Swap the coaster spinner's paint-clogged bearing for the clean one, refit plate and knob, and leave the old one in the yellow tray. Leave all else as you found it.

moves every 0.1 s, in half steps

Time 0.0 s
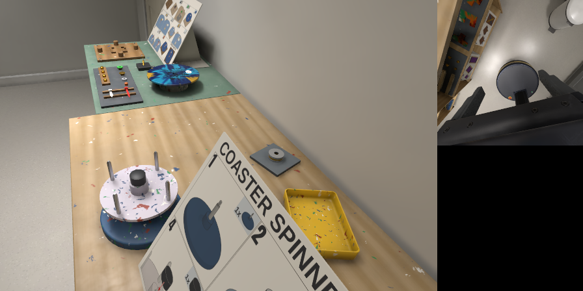C538 R405572236500600500467500406110e337474267

R498500500
B502502503
B506506512
B513513524
B519520536
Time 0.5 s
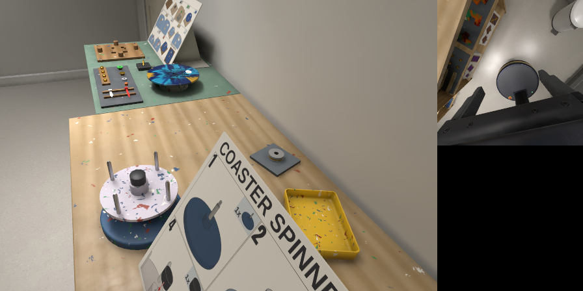C538 R411572244500600500472500404110e341474270

B524526546
B529532556
B533536564
B536539570
R500498500 B537542574
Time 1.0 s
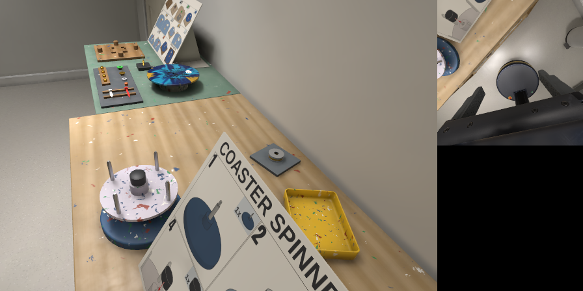C538 R439572284500600500495500400110e362474291

B539545578
B539545579
B538543576
B537541573
B535539569
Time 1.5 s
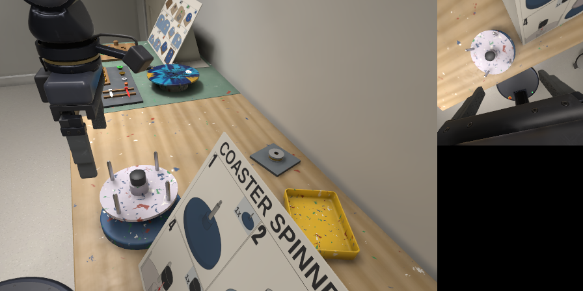C538 R458572341500600500523500403110e383474327

B531534561
B526528551
B521523541
B516517531
B510510519
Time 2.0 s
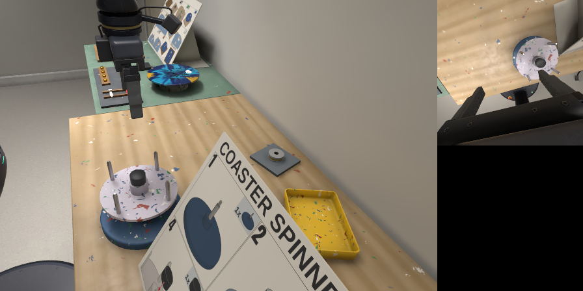C538 R462572375500600500538500408110e391473351

hold
hold
R499500494500502500491 B500500500
R503508479500510500500
R506516461500520500481
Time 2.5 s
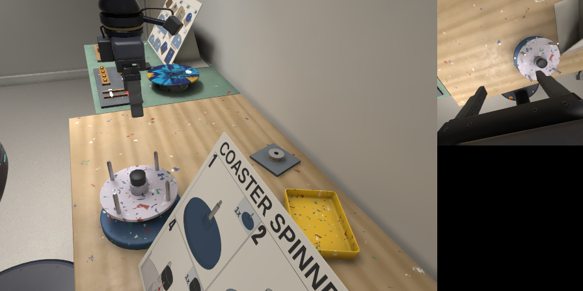C538 R462573374499600500534500406097e391474353

R509522442500528500500
R509526430500532500480
R511528425500536500500
R511528427500536498481
R510532434500536498500
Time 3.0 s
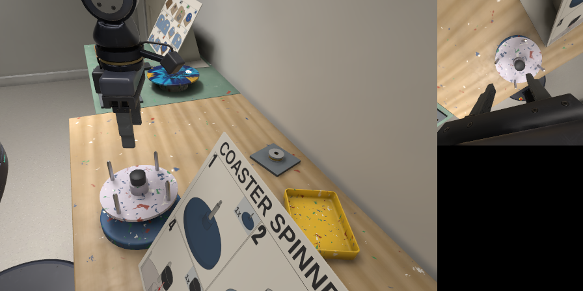C538 R465580356500600500504500400059e395474349

R508536444500534500487
R504538463500528500500
R503534483500522498500
R501520494
hold
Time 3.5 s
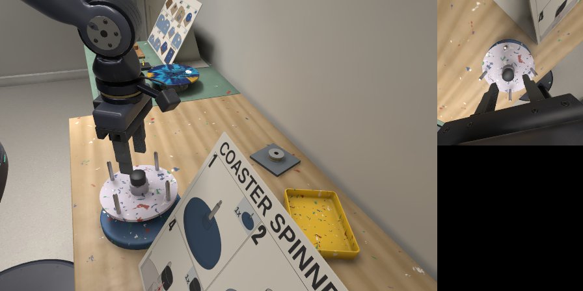C538 R467588349500600500484500401051e401477346

R498500500500500500500
hold
R498500500500502500495
R500506500500510500500
R501512504500520500490
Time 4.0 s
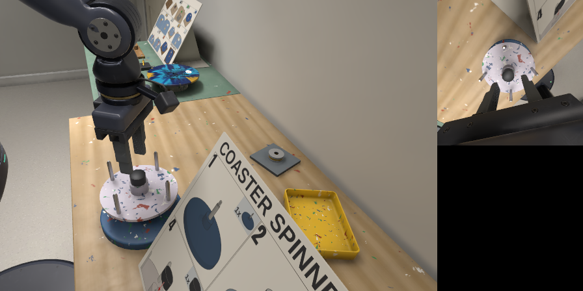C538 R467589349500600500479500402042e401477346

R501518506500526502500
R501520504500526502500
R500528502500518500500
R498536502
R498540502500502500500
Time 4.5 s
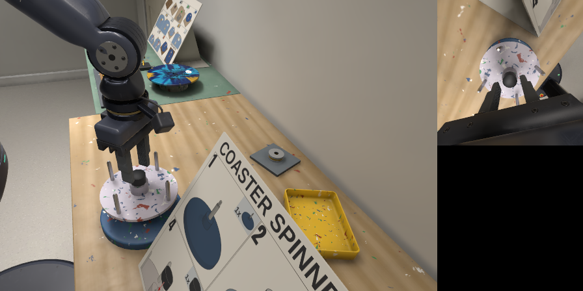C538 R467596350499600500463500407041e406479347

R500536500
R500524498
hold
hold
R498498500
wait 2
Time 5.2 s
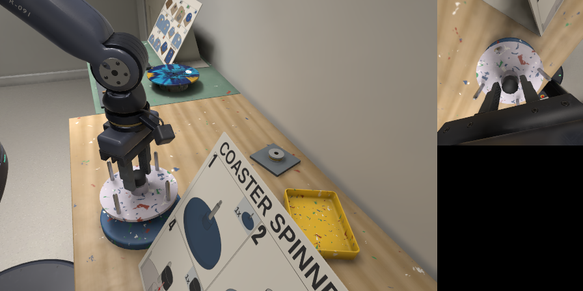C538 R467601350499600500463500407041e409481347

R500498500500500500477
hold
hold
hold
hold
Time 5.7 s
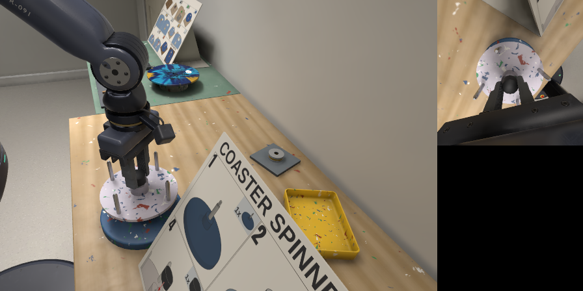C538 R467601350499600500463500407029e409481347

hold
R500500500500476500500
R500500500500432500500
R500500500500400500500
R500498500500388500500
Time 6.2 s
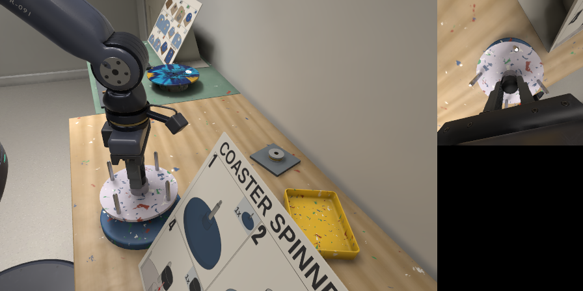C538 R467601350499600500515500401029e410481347

R500498500500388500500
R498498500500390500500
R498498500500392500500
R498498500502388500500
R498498500502388500500
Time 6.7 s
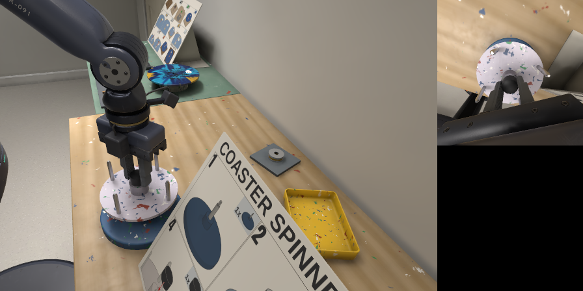C538 R467601350499600500589500454029e409481347

R498496500500390500500
R498496500500388500500
R498496500500390500500
R498496500500390500500
R498496500500390500500
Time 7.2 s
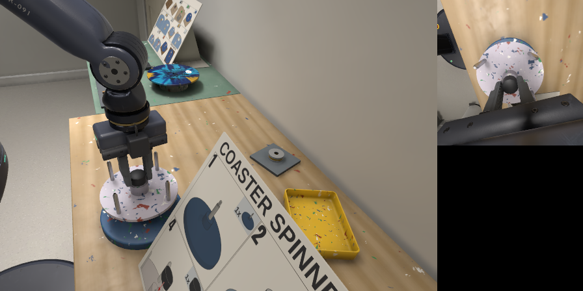C538 R467601350500600500580500560029e409481347

R498496500500390502500
R498496500500388502500
R498494500500414500500
R498496500500458500500
R498496500500488500500
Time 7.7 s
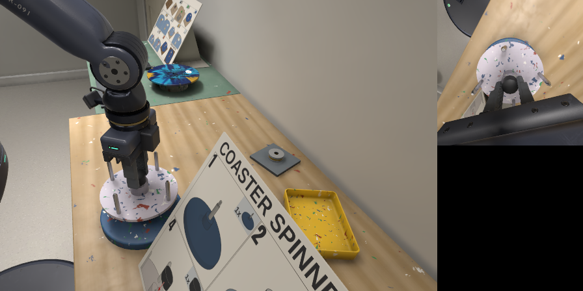C538 R467601350500600500522500598029e409481347

hold
hold
R498498500
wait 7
R498498500500500500510
R498498500500500500508
hold
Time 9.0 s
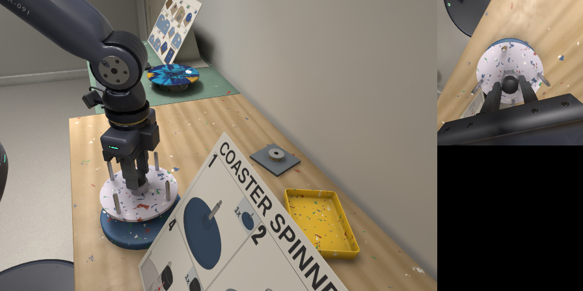C538 R467601350500600500521500598037e409481347

R500500498
R500500498500510500500
R500498500500550500500
R498496500500590500500
R498496500500608500500
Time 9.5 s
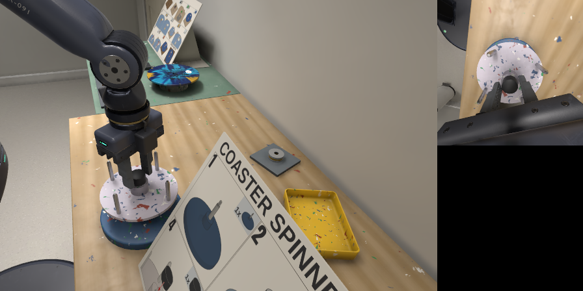C538 R467600350500600500562500578037e409480347

R498498498500610500500
R500500498500610500500
R500500500500608500500
R500500500500610500500
R498500500500612500500
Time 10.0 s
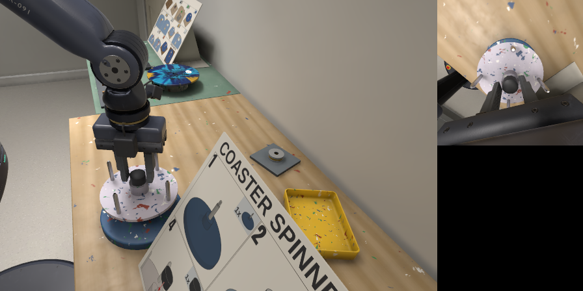C538 R467600350499600500599501487037e409481347

R498500498500612500500
R500500498500610500500
R500500500500610500500
R500500500500610500500
R498500500500610500500
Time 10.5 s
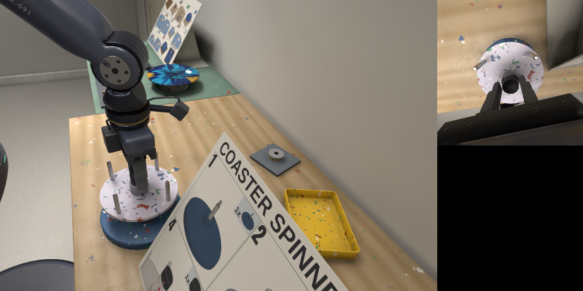C538 R467601350499600500540500408037e409481347

R498498498500610500500
R498498498500608500500
R500500500500608500500
R500500500500612500500
R500500500500612500500
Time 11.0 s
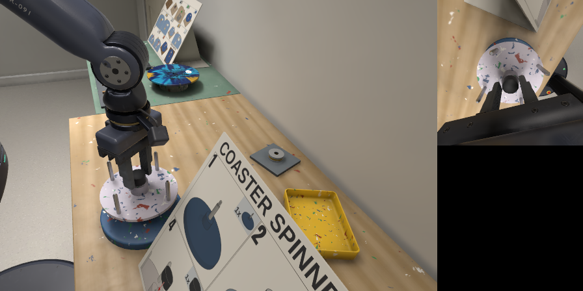C538 R467601350499600500442500418037e409481347

R498500498500610500500
R498500498500610500500
R500500500500610500500
R500498500500610500500
R498500500500610500500
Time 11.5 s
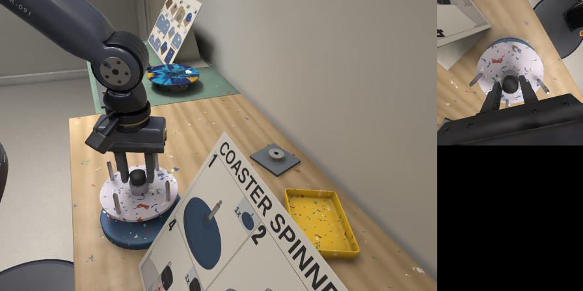C538 R467601350499600500400499507037e409481347

R498500498498610500500
R500500498498610500500
R500498500500608498500
R498500500500610498500
R498500500500600500500
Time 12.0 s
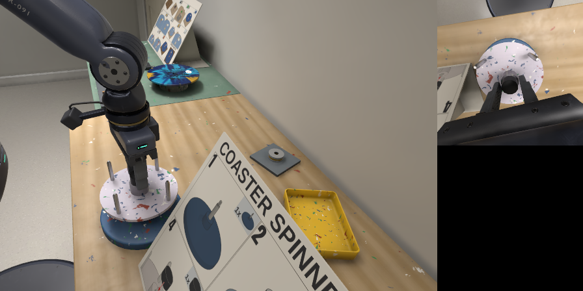C538 R467601350500600500454500589037e409481347

R500500500500558500500
R500498498500520500500
hold
R500498500500500500480
R500500500
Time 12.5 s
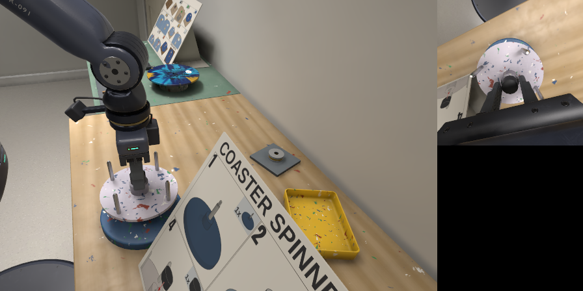C538 R467601350499600500470500596037e409481347

hold
hold
R498500500500488500500
R498500500500450500500
R498500500500410500500
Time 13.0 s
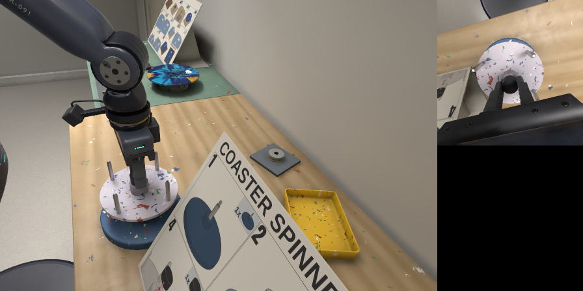C538 R467601350499600500448500585029e409481347

R498500500500392500500
R498500500500390500500
R498498500500390500500
R498498500500390500500
R498498498500390500500
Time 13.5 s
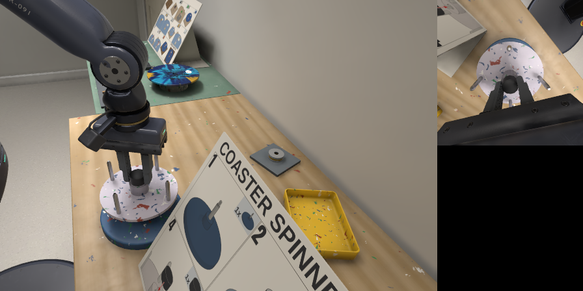C538 R467601350500600500401500510029e409481347

R498498498500388500500
R498498500500390500500
R498498500500390500500
R500498500500390500500
R500498500500388502500
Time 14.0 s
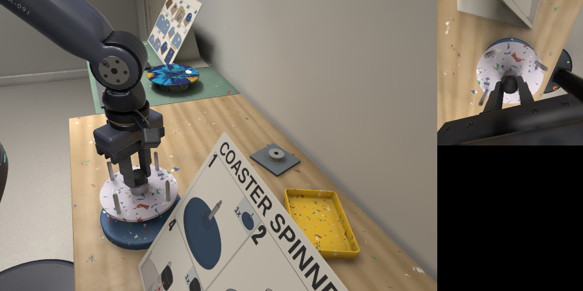C538 R467601350500600500449499414029e409481347

R500498500500388502500
R500498500500390500500
R500498500500392500500
R500496500500388500500
R500496500500390500500
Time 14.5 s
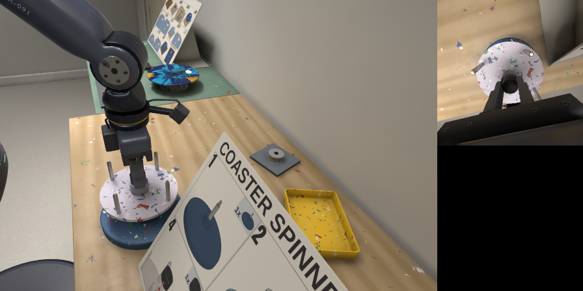C538 R467601350500600500548500412029e409481347

R500496500500392500500
R500496500500390500500
R498496500500390500500
R498496500500390500500
R498496500500388500500
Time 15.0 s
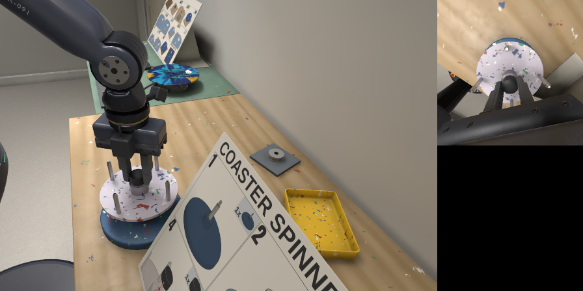C538 R467601350500600500600500495029e409480347

R498496500500388500500
R498496500500390500500
R498496500500390502500
R498496500500390502500
R498494500500390500500
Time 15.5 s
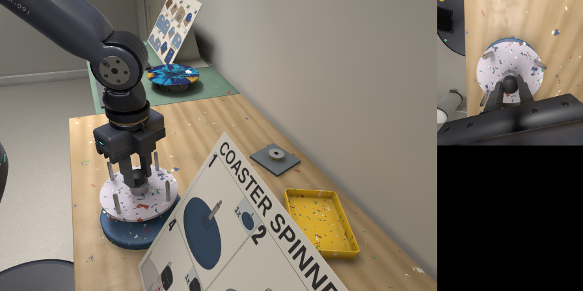C538 R467601350500600500556500583029e409481347

R498494500500400500500
R498494500500440500500
R498496500500480500500
hold
hold
R498498500
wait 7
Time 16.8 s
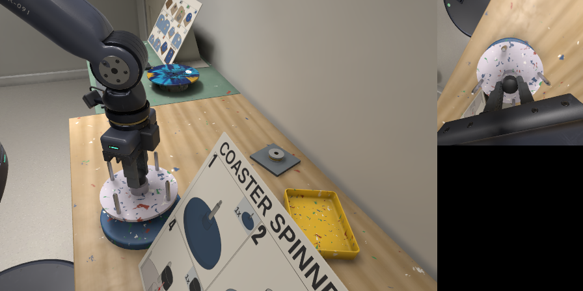C538 R467601350500600500522500598029e409480347

R498498500500500500510
R498498500500500500508
hold
R500498498500532500500
R500498498500576500500
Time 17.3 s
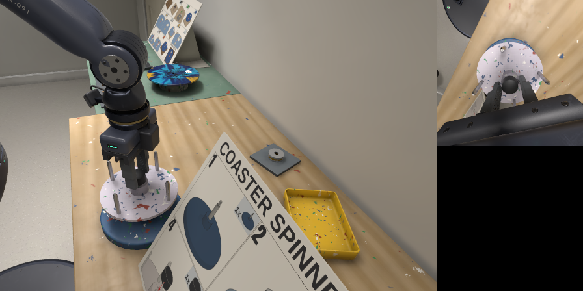C538 R467600350500600500525500597037e409480347

R498498500500602500500
R498498500500608500500
R498498500500610500500
R500500498500612500500
R500500498500610500500
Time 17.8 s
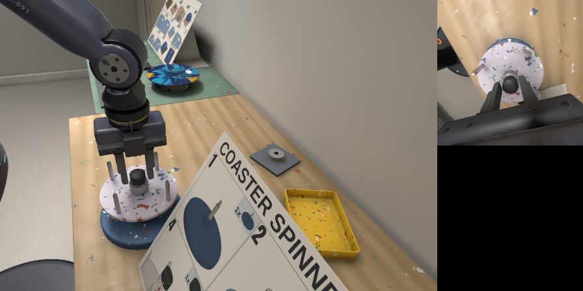C538 R467600350500600500597500525037e409480347

R500500500500608500500
R498500500500610500500
R498500500500610500500
R500498498500610500500
R500498498500610500500
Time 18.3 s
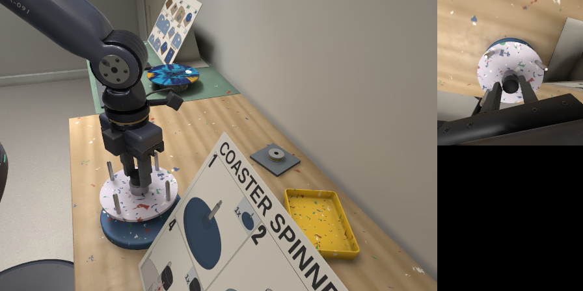C538 R467600350499600500572500431037e409480347

R500500500500610500500
R498500500500610500500
R498500500500610500500
R498500498500608500500
R500500498500610500500
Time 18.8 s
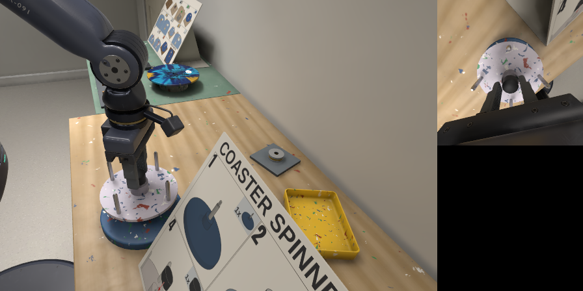C538 R467600350499600500478500402037e409480347

R500500500500610500500
R500500500500610500500
R498500500500610500500
R498498498500608500500
R498498498500610498500
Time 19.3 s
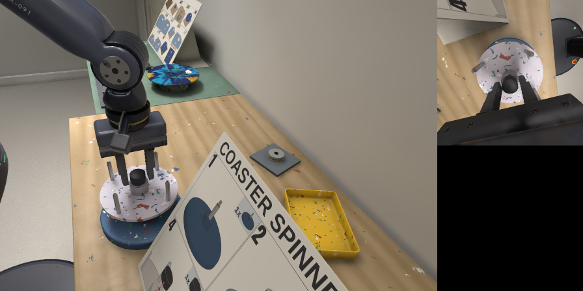C538 R467601350499600500409499459037e409481347

R500500500500610498500
R500500500500610500500
R500500500500612500500
R498500498500612500500
R498500500500608500500
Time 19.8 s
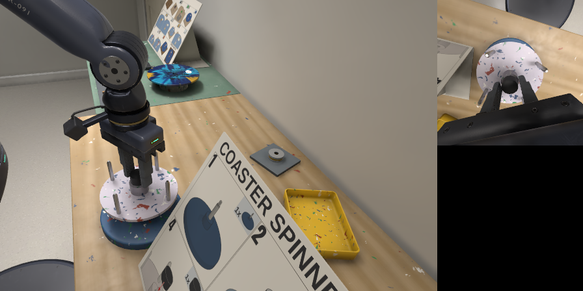C538 R467601350500600500424500565037e409481347

R500498500500608500500
R500498500500578500500
R500500498500534500500
hold
R498500500500500500481
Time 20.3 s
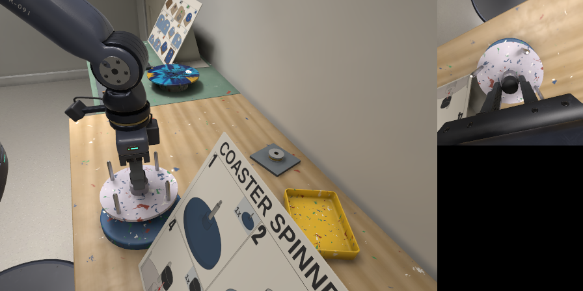C538 R467601350499600500471500596037e409481347

R498498500
hold
hold
R498498500500498500500
R498498500500466500500
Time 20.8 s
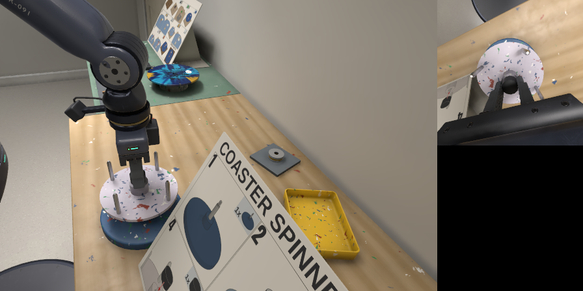C538 R467601350499600500470500596029e409481347

R498498500500422500500
R498498500500396500500
R498498500500392500500
R498498500500390500500
R498498500500390500500
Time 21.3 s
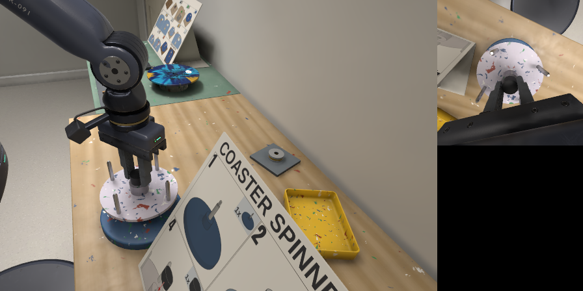C538 R467601350499600500407500538029e409481347

R498498500500388500500
R498496500500388500500
R498496500500390500500
R498496500500392500500
R498496500500390502500
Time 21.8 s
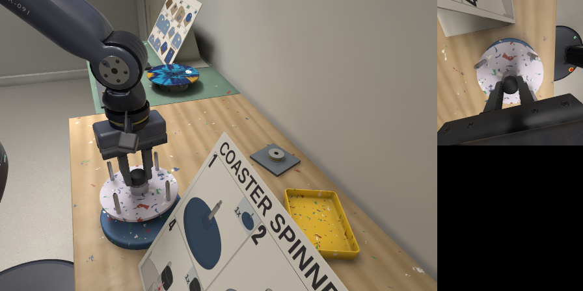C538 R467601350500600500420500440029e409480347

R498496500500390502500
R498496500500390500500
R498496500500390500500
R498496500500390502500
R498496500500388502500
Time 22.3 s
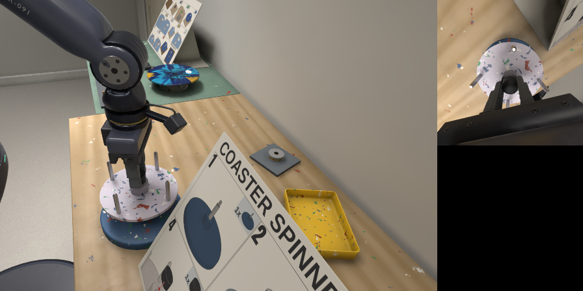C538 R467601350500600500500500400029e409481347

R498496500500388500500
R498496500500390500500
R498494500500390500500
R498494500500390500500
R498494500500390500500
